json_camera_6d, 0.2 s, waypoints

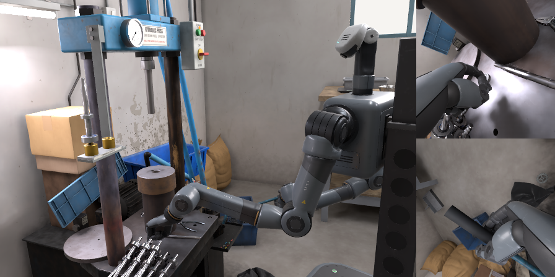R 346 270 1579, -18 -23 96, 23 93 27, 17, tips 17 30 124, 25 63 125, 6 64 125, -14 64 121. L -168 372 1154, -9 99 13, 84 15 -52, 0, tips 35 -77 95, 29 -106 122, 6 -40 64, -13 -38 59. Base. Camera 1168, -4 -97 -24
{"right": {"position": [0.346, 0.270, 1.579], "rotation": [0.956, -0.270, 0.111, 0.232, 0.934, 0.271], "gripper": 0.017, "thumb": [0.017, 0.030, 0.124], "index": [0.025, 0.063, 0.125], "middle": [0.006, 0.064, 0.125], "ring": [-0.014, 0.064, 0.121]}, "left": {"position": [-0.168, 0.372, 1.154], "rotation": [0.533, -0.062, 0.844, 0.841, 0.148, -0.521], "gripper": 0.000, "thumb": [0.035, -0.077, 0.095], "index": [0.029, -0.106, 0.122], "middle": [0.006, -0.040, 0.064], "ring": [-0.013, -0.038, 0.059]}, "base": [0.000, 0.000, 0.000]}

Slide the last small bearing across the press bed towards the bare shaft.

{"right": {"position": [0.345, 0.270, 1.579], "rotation": [0.956, -0.271, 0.111, 0.233, 0.934, 0.272], "gripper": 0.017, "thumb": [0.017, 0.030, 0.124], "index": [0.025, 0.064, 0.125], "middle": [0.006, 0.064, 0.124], "ring": [-0.014, 0.064, 0.121]}, "left": {"position": [-0.168, 0.376, 1.155], "rotation": [0.537, -0.062, 0.841, 0.840, 0.132, -0.526], "gripper": 0.000, "thumb": [0.035, -0.078, 0.095], "index": [0.029, -0.105, 0.123], "middle": [0.006, -0.040, 0.064], "ring": [-0.013, -0.037, 0.060]}, "base": [0.000, 0.000, 0.000]}
